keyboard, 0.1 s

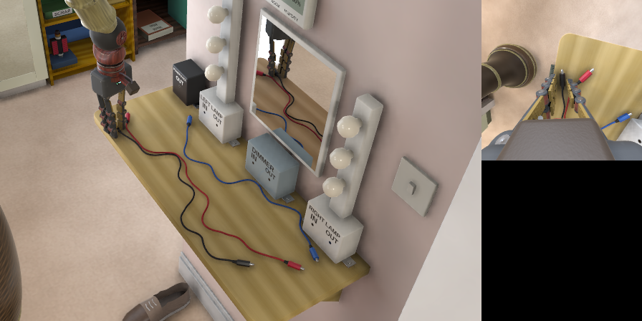R -243 1050 1228, 0 100 0, 65 0 76, 22. Base. Camera 1990, 5 68 73, 100 -8 0

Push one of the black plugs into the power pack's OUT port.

> x22
